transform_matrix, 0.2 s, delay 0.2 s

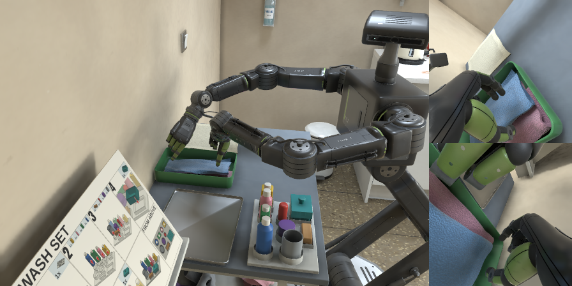R 706 -106 93, 44 -11 -89, 24 97 0, 33, tips 15 14 124, 15 80 125, 6 43 74, -10 40 66, -21 39 60. L 544 -61 95, 19 -6 -98, 23 97 -2, 53, tips 15 -12 124, 24 -81 125, 6 -81 126, -10 -41 66, -22 -39 60. Base. Camera 639 1171 818, -5 -88 -47, -100 5 1
right matrix: -0.865 0.237 0.442 0.706 0.209 0.972 -0.112 -0.106 -0.456 -0.005 -0.890 0.093; gripper: 0.033; thumb: 0.015 0.014 0.124; index: 0.015 0.080 0.125; middle: 0.006 0.043 0.074; ring: -0.010 0.040 0.066; little: -0.021 0.039 0.060
left matrix: -0.954 0.234 0.185 0.544 0.226 0.972 -0.061 -0.061 -0.194 -0.017 -0.981 0.095; gripper: 0.053; thumb: 0.015 -0.012 0.124; index: 0.024 -0.081 0.125; middle: 0.006 -0.081 0.126; ring: -0.010 -0.041 0.066; little: -0.022 -0.039 0.060
base: 0.000 0.000 0.000

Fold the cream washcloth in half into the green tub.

right matrix: -0.866 0.237 0.440 0.704 0.209 0.972 -0.112 -0.113 -0.454 -0.005 -0.891 0.104; thumb: 0.015 0.013 0.124
left matrix: -0.954 0.234 0.185 0.543 0.226 0.972 -0.061 -0.067 -0.194 -0.017 -0.981 0.103; thumb: 0.015 -0.013 0.125; index: 0.024 -0.081 0.126; middle: 0.007 -0.080 0.126; ring: -0.010 -0.041 0.065; little: -0.022 -0.040 0.060
